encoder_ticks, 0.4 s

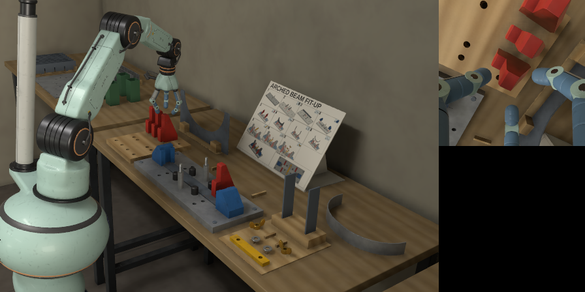R joints -33 35 75 1 61 32, 490 342 1018, 0 10 -100, 100 0 0, 53, tips 0 -35 146, 30 17 146, -30 17 147. Torso joints 282. Base. Camera -456 -1352 1706, 53 75 -40, 82 -57 4
1674,2446,2897,2056,2741,2415,53,0,-35,146,30,17,146,-30,17,147,282,0,0,2048

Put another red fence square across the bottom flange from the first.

1678,2463,2919,2061,2700,2407,41,0,-29,146,24,14,146,-23,14,147,282,0,0,2048
